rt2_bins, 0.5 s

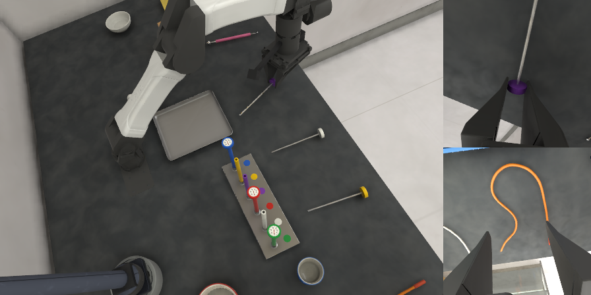R 397 -294 117, 0 2 -100, -3 100 2, 75. L 482 324 37, -4 -2 -100, -34 94 -1, 24. Camera 243 -157 723, 5 47 -88, 91 -38 -14

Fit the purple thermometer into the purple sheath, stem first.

0 128 128 128 128 128 128 0 127 91 187 151 96 96 177
